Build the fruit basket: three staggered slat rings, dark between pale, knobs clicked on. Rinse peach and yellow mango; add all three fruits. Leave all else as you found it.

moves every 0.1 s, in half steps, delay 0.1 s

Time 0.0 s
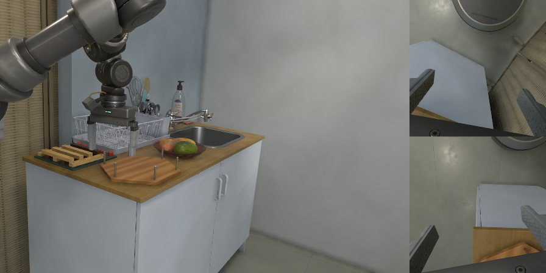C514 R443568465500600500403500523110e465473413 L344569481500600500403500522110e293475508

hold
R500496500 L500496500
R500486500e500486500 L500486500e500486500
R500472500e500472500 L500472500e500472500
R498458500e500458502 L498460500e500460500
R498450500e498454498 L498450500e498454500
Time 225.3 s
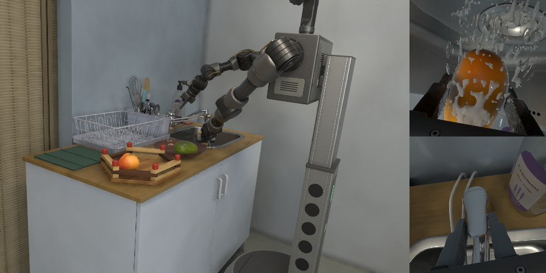C514 R466581754445580523538500593029e560497739 L507626732487550585401501484065e533551625

R516526493
R514526495 L500498500500500500500
R510524495
R508522496
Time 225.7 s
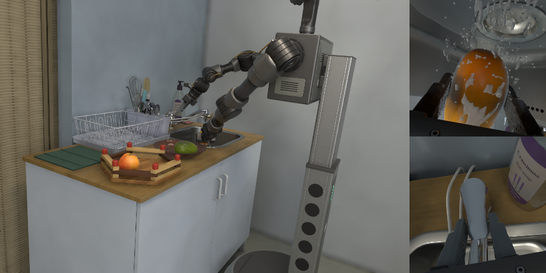C514 R468584753444580522538500593029e561499740 L507625732487550585401500484065e533551625

hold
hold
R502510500
hold
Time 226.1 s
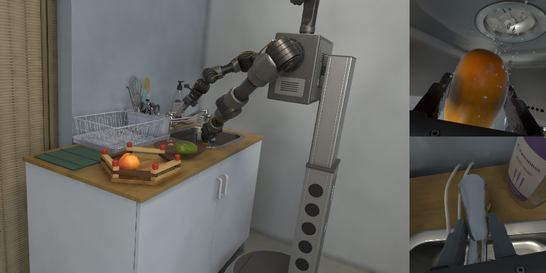C514 R468585753445580522538500593029e561499740 L507625732487550585401500484065e533551625

hold
hold
hold
L498502502
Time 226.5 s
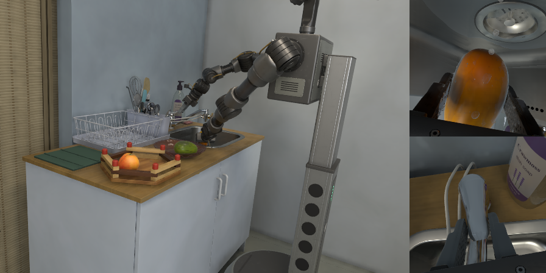C514 R468585753445580522538500593029e561499740 L507625732487550585401500484065e533551625

hold
hold
hold
hold
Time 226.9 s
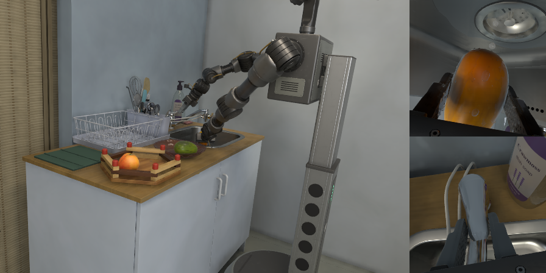C514 R468585753445580522538500593029e561499740 L507625732487550585401500484065e534551626

R502512500
R502514498
R502516498
R502514498
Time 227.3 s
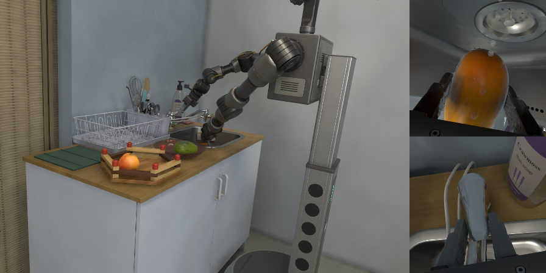C514 R469586753445580522538500593029e561499740 L507625732486550585401500484065e534551626

R502514500
hold
hold
R498502502500500500500
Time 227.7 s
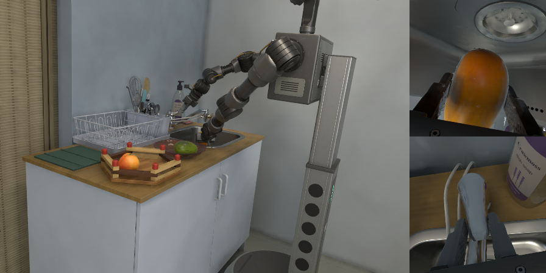C514 R469586753445580523538500593029e561499740 L507625732486550585401500484065e534551626

hold
hold
hold
R500500500
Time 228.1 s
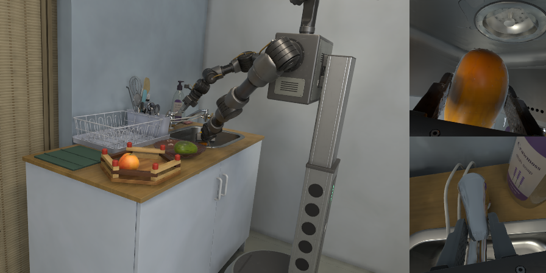C514 R469586753445580522538500593029e561499740 L507626732487550585401500484065e534551626

hold
hold
hold
hold
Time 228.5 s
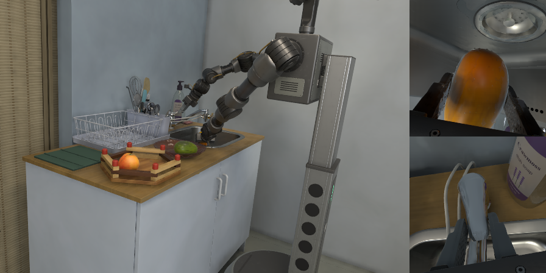C514 R469586753445580522538500593029e562499740 L507626732487550585401500484065e534551626

hold
hold
hold
hold
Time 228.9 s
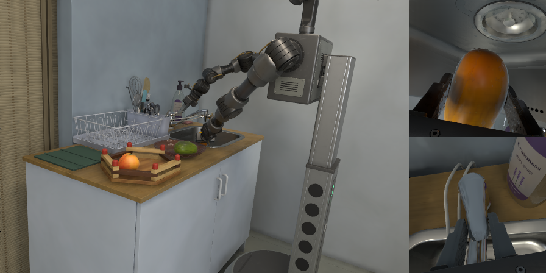C514 R469586753445580522538500593029e562499740 L507626732487550585401500484065e534551626

R500498498500500500517 L500500492496500500500
L503502482490500499500
L504504464480500497500
L509502448470502494500
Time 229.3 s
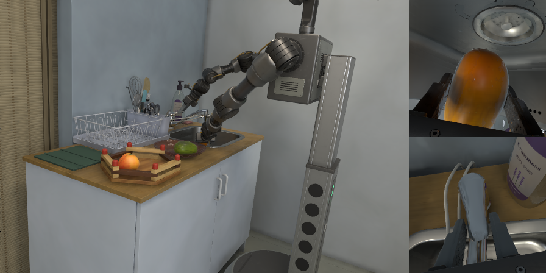C514 R469585753445580522538500593039e562499740 L507626730487554583401500484065e530551623

R502500498 L510496434462502494500
L512486429458500494500
L512472431460500494500
L509456438466500494500e445454485
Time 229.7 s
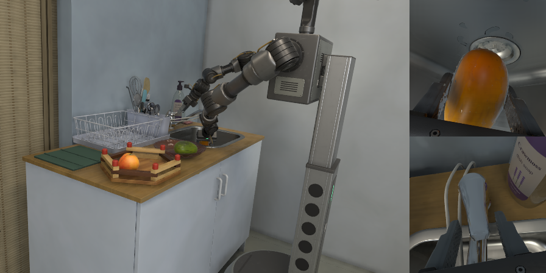C514 R469586752445580522538500593046e562499740 L510624715490576564401500484065e512545613

R502502500 L507440448476502497500e449452485
R504502498500500498500 L502428456484502497500e451454481
R508488496 L493422452490506497500e448456469
R512470495 L481422441490510497500e444452459
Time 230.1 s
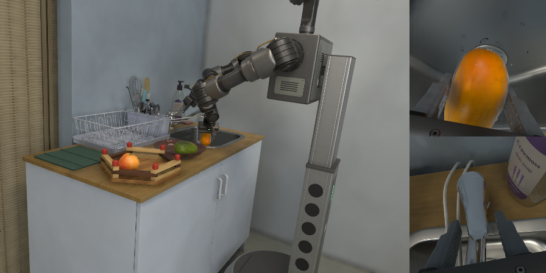C514 R469585752446581522538500593046e562499741 L510611706492584554401500486065e502536608

R520450493 L466426420488518499500e439446445
R529442486 L457430407488524499500e438440434
R537434484 L450432397488526499500e438436424
R541434482 L448434393486526499500e444432423
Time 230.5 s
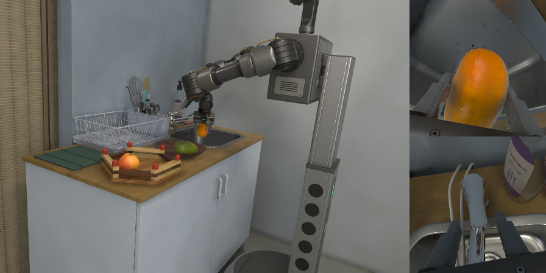C514 R475575750445581523538500593046e567489747 L502597688499587548400499500065e490525595

R535446486 L444436389486526499500e452434421
R525462491 L442440389486528499500e460436420
R512482495 L442452387486530501500e468442420
L440464385486530501500e476448423
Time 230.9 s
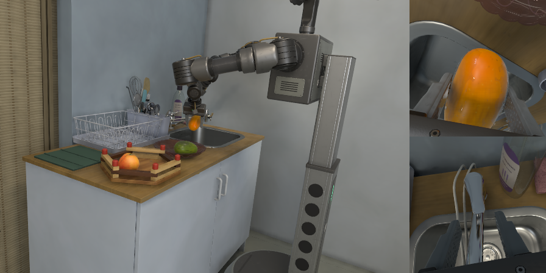C514 R480566748445581522538500593046e571483750 L493587669506591541401500516065e483515583

L437478378486530503500e480450423
L435486376486530503500
L435494374486530505500
L435494374486530505500
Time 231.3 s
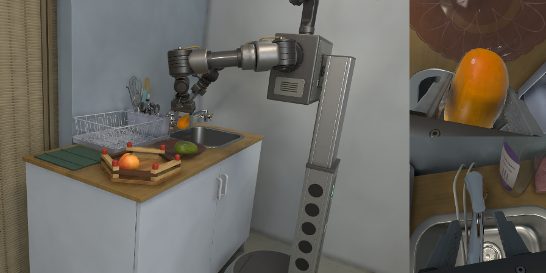C514 R480566748446581522538500593046e571483750 L479583642511595529408499539065e479504564

L435498372486532505500
L433496374486532507500
L435498376488530507500e503462444
L433496376487530509500e505452448
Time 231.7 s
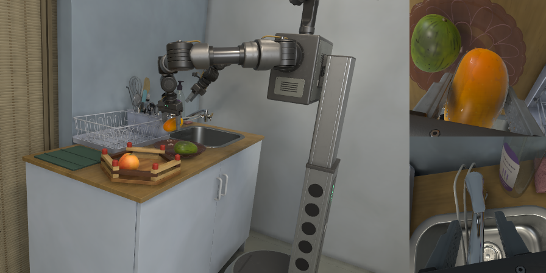C514 R480566748446581522538500593046e571483750 L468583620512598518417500556065e479500554

L433496374487530509500e507454452
L433496376487532511500
L433496376489530511500
L433498378489530511500
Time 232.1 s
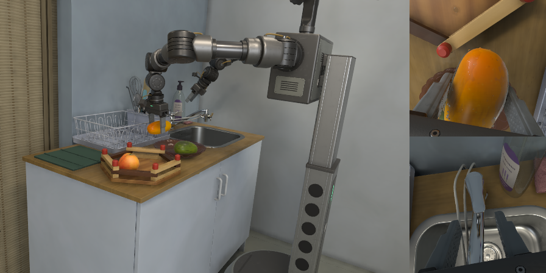C514 R480566748446581522538500593046e571483750 L453582593508599507433500574065e480491542

L434498382491528512500
L442502393491528512500
L453512415493522510500
L467522442496516508500
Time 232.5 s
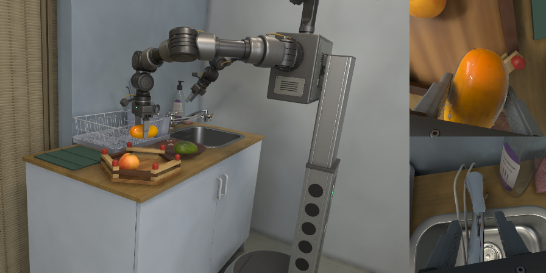C514 R480566748446581522538500593046e571483750 L442583573502600502446500584065e482490535

L482526469
L493522488
L498512500
hold
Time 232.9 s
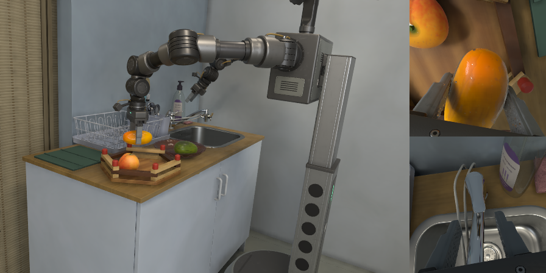C514 R480566748446581522538500593046e571483750 L438588567500600500450500587065e483492534

hold
hold
L502498500
hold
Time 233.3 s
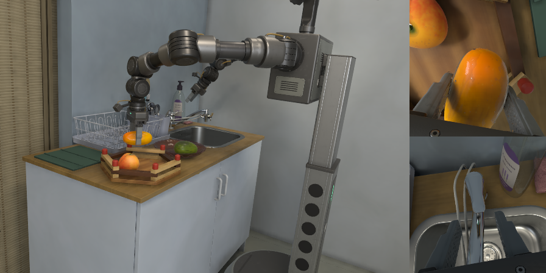C514 R480566748446581522538500593046e571483750 L438588567500600500450500587065e483493534

L502508500
L502520500
L502540500
L500554500
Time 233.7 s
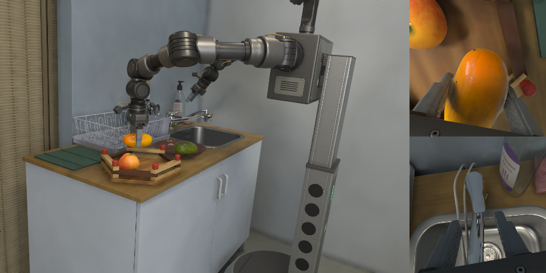C514 R480566748446581522538500593046e571482750 L439592567500600500450500587065e483495535

L500560500e495530520
L500554500
L502542500
L502528500
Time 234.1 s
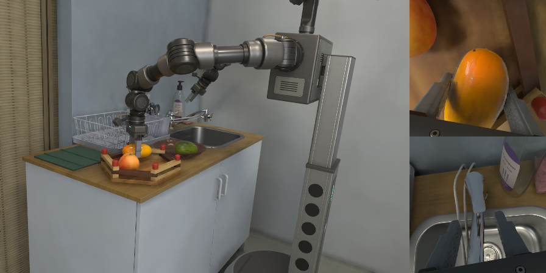C514 R480566748446581522538500593046e571483750 L438603567500600500450500587065e482501538

L502518500
L500510500
L500506500
hold
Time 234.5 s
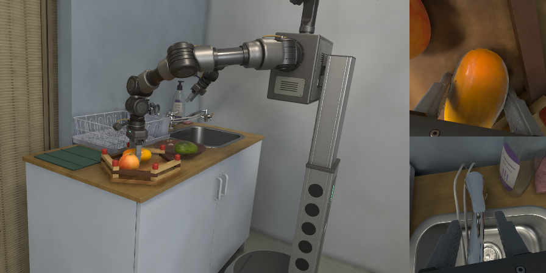C514 R480566748446581522538500593046e571483750 L439606567500600500450500587065e482503539

hold
hold
L500498500
hold
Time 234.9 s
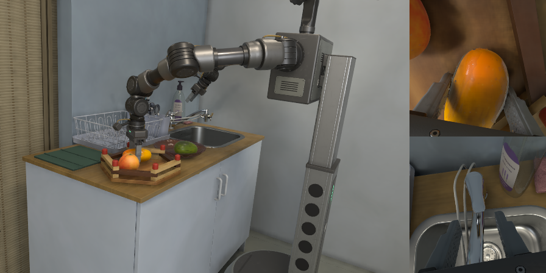C514 R480566748446581522538500593046e571483750 L439606567500600500450500587065e482503539

hold
hold
L500500500500500500515
hold
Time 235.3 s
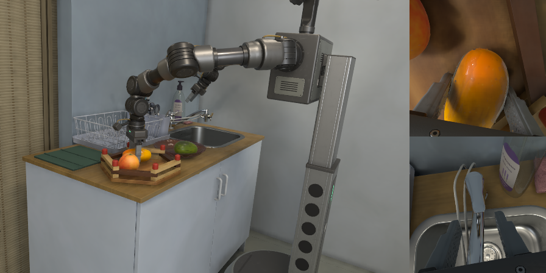C514 R480566748446581522538500593046e571483750 L438606567500600500450500587065e482503539

L502502500
hold
hold
hold
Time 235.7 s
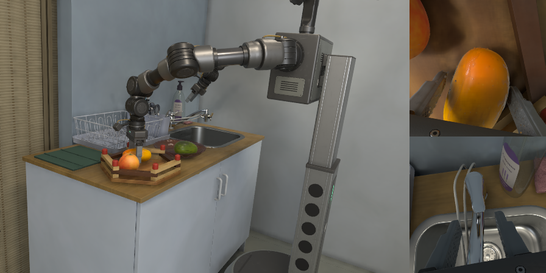C514 R480566748446581522538500593046e571483750 L439606567500600500450500587080e482503539

hold
hold
L500492500
L500478500
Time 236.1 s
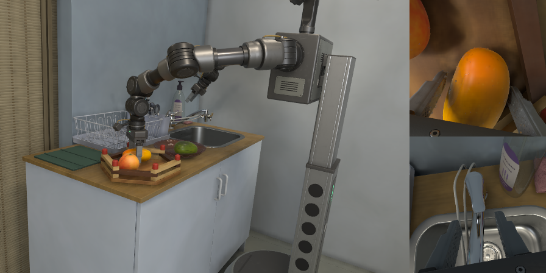C514 R480566748446581522538500593046e571483750 L439606567500600500450500587080e482503539

L500458500
L500432500
L506416504498500500500
L517418517496498498500
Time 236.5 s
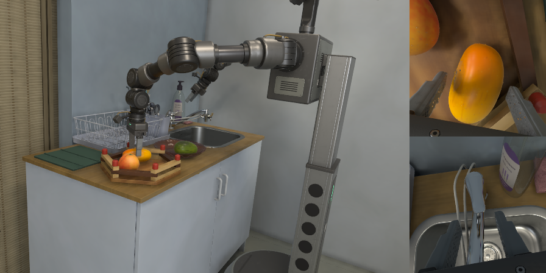C514 R480566748446581522538500593046e571483750 L439594567500600500450500587080e483496535

L536436538494496496500
L557462563492490496500
L575482584490488493500e487476545
L591496595488486491500e480476569
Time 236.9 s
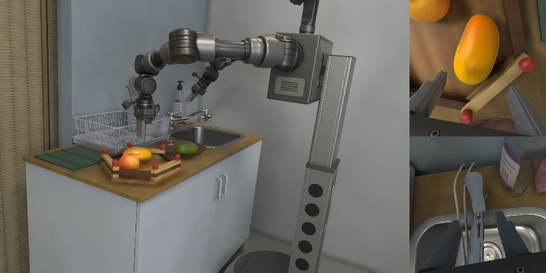C514 R480566748446581523538500593046e571483750 L449585578502600495445505584080e481491539

Re502498500 L597500602489484489500e481476587
L598502604489484489500e483486595
L597504602489484489500e486488603
L595502601489484489500e492496608
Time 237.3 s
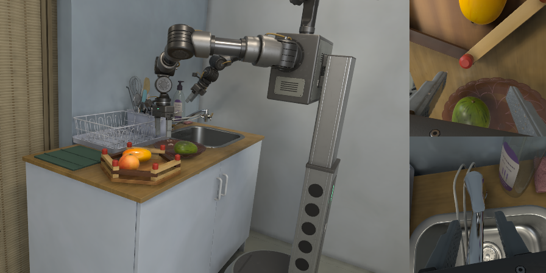C514 R480567748446581522538500593046e571483750 L465585596508599489438514578080e478487551

L589508593488486491500e498504606
L574518576492488492500e503508588
L555526555494492494500e502512570
L528526530e504516540
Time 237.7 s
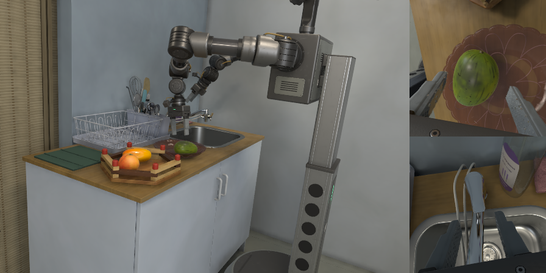C514 R480567748446581522538500593046e571482750 L482588613515597483432523570080e478487572

L513520515500498498500e501514520
L504512504
hold
hold
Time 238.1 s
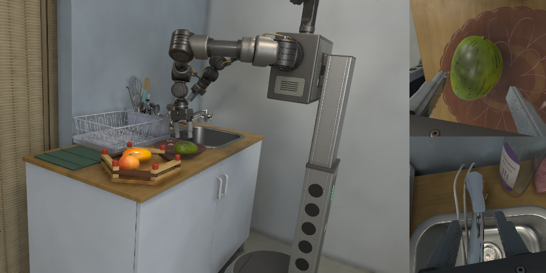C514 R480566748446581522538500593046e571482750 L484591616517597483432524569080e478490578

hold
hold
hold
L500498498
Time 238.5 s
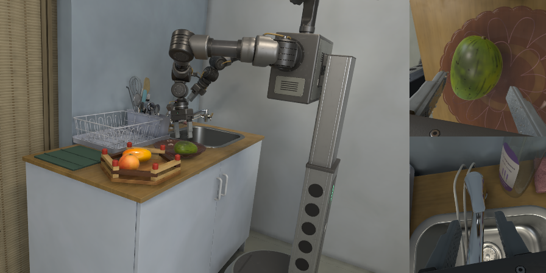C514 R480566748446581522538500593046e571482750 L484591616517597483432524569080e478490578

hold
hold
hold
L502506498500500500511
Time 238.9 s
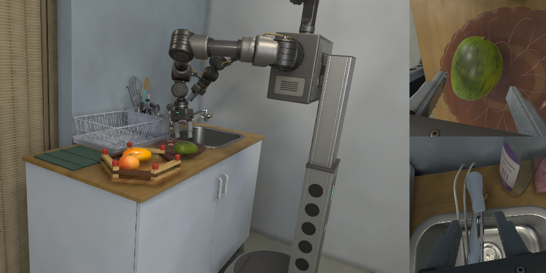C514 R480566748446581522538500593046e571482750 L484591616517597483432524569080e478490577

L504516496
L506532492
L507544490
L509550490
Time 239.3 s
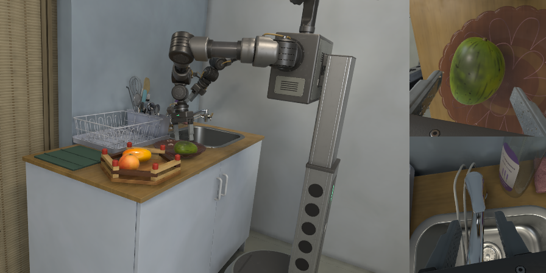C514 R480566748446581522538500593046e571482750 L485597615517597483432524569091e478494577

L511550491
L508542492
L506534494
L504524496500500500500
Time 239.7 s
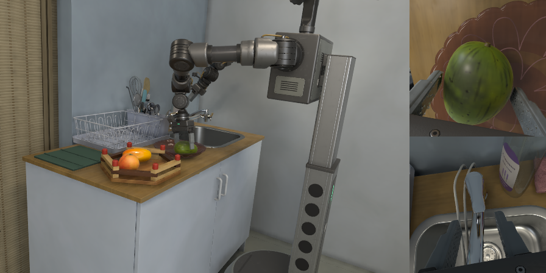C514 R480566748446581522538500593046e571482750 L487605613517597483432524569091e479500577

L502516496
hold
hold
hold
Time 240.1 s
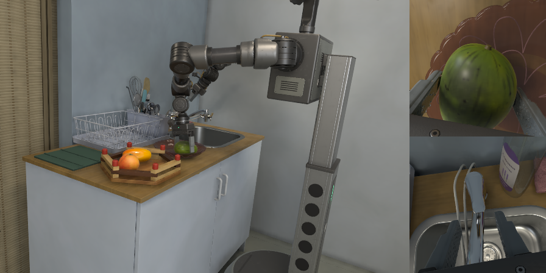C514 R480566748446581522538500593046e571482750 L487607613517597483432524569091e479502578

L502500500500500500497
hold
hold
L500498500500500500497
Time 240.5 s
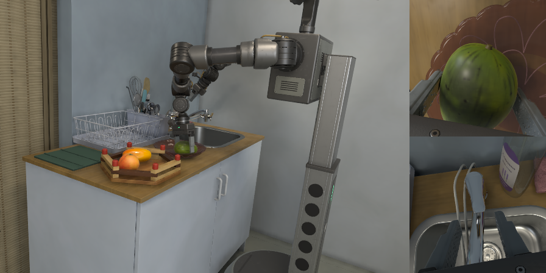C514 R480566748446581522538500593046e571482750 L487608613517597483432524569088e479502578

hold
L500500500500500500497
L500500500
L500500500500500500497
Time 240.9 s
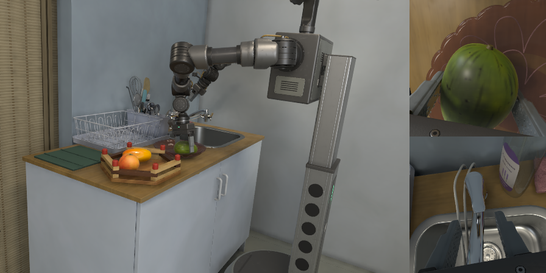C514 R480566748445581522538500593046e571482750 L487607613517597483432524569083e479502578

hold
L500500502500500500497
hold
L500500500500500500497
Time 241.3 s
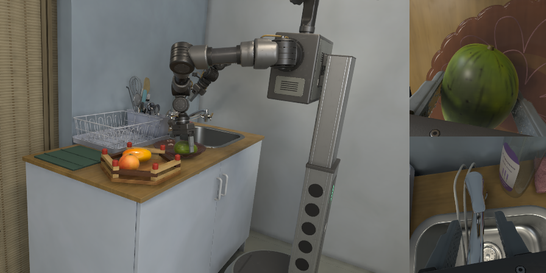C514 R480566748446581522538500593046e571482750 L487607613517597482432525569081e479502578

L500498500
L498488502500500500497
L494474506
L489448509
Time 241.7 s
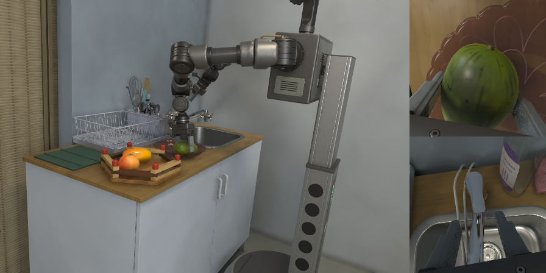C514 R480566748446581522538500593046e571482750 L487606613517597482432525569081e479501578

L489424511e494444500
L485412509500498500500e494436494
L482416501500496500500e495438486
L477430479500490500500
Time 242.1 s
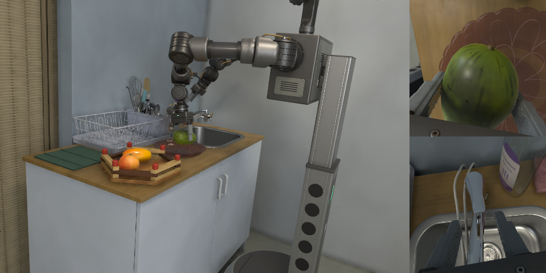C514 R480566748446581522538500593046e571483750 L484592615517597483431524569081e478492577

L471444450500484500500
L463464414500474500500
L456478389500468500500
L453488373500464500500
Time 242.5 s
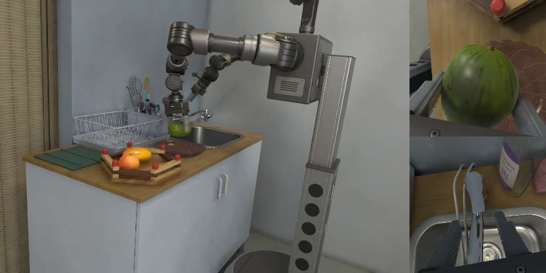C514 R480566748446581522538500593046e571482750 L477582600520597486421524556081e478484559

L451490369500464500500e517492381
L451490367500462500500e524494389
L453490369498462500500e526492397
L455494371498464500500e527496409
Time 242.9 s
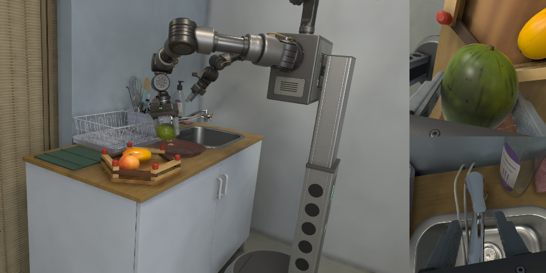C514 R480567748446581522538500593046e571483750 L467581574523597491409524534081e482483537

L457498381500466500500
L465512402500472500500
L474518430500480500500
L486522465498490500500
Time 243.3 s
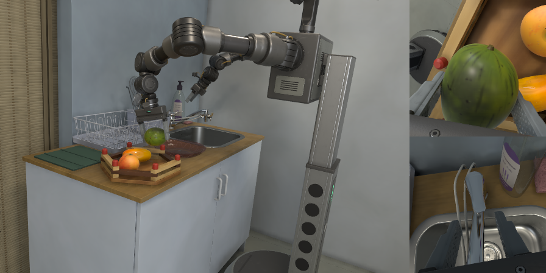C514 R480566748446581523538500593046e571482750 L460582555524597496405525517081e486484527

L495520488
L500512500
L500502500500500502500
hold
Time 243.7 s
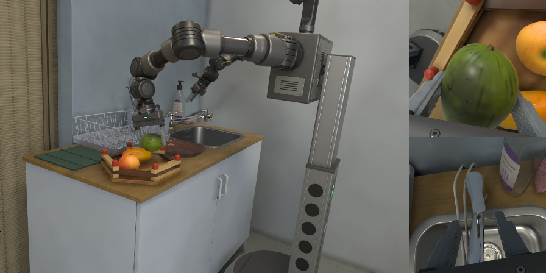C514 R480566748446581522538500593046e571482750 L459586552524597496404525514081e486487526

hold
hold
hold
hold
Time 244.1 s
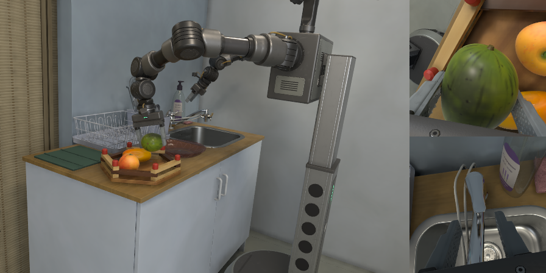C514 R480566748446581522538500593046e571482750 L459586552524597496404524514081e486487525

L502496504
hold
hold
hold
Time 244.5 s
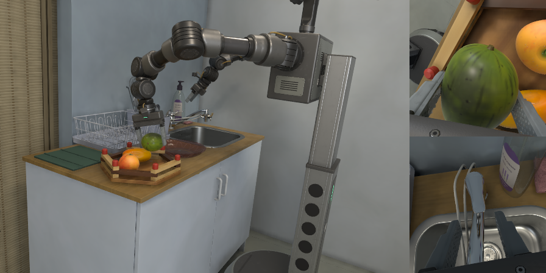C514 R480566748446581522538500593046e571482750 L459586552524597496404524514081e486487526

L502506500
L502520500
L502540500
L500554500
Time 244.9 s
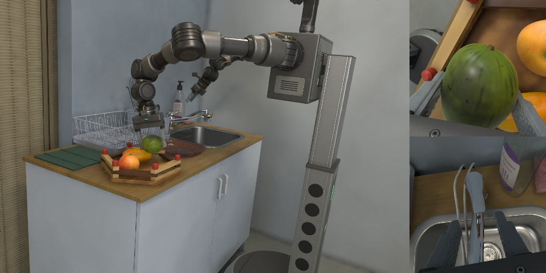C514 R480566748446581522538500593046e571482750 L459590552524597496404524514081e486489527

L500560500
L500554502
L500542502
L502528500
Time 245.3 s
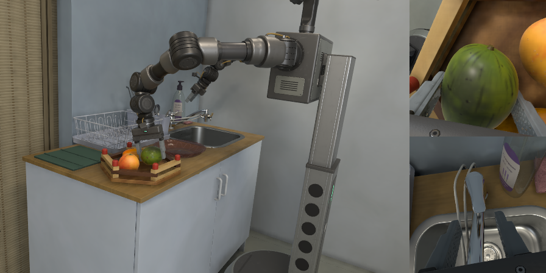C514 R480566748446581522538500593046e571482750 L459602552524597496404524514081e485496530

L502516500
L500510500
hold
L500500500
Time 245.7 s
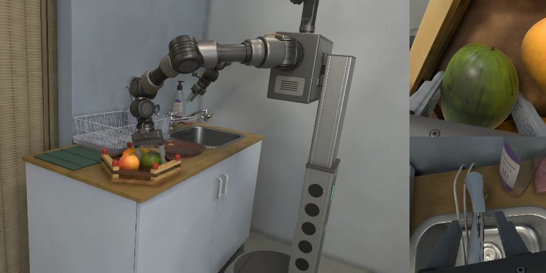C514 R480566748446581522538500593046e571482750 L459605552524597496404524514081e484498531

hold
hold
L502502500500500500513
hold
